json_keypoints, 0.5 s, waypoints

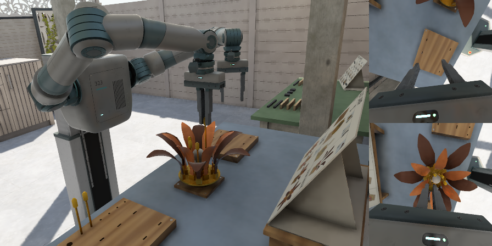R 586 -2 257, -1 0 -100, -100 0 1, 12. L 536 327 246, 0 0 -100, -87 -50 0, 73. Base. Camera 1031 -770 578, -53 77 -34, 83 55 -5
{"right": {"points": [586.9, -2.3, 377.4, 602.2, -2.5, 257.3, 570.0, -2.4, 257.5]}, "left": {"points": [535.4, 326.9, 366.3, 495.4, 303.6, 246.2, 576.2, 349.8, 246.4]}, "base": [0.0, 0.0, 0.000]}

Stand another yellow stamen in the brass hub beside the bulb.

{"right": {"points": [586.3, -2.1, 336.2, 595.8, -2.0, 216.2, 575.5, -1.9, 216.3]}, "left": {"points": [535.4, 327.5, 366.1, 495.3, 304.2, 246.0, 576.1, 350.5, 246.1]}, "base": [-0.2, 0.0, 0.000]}
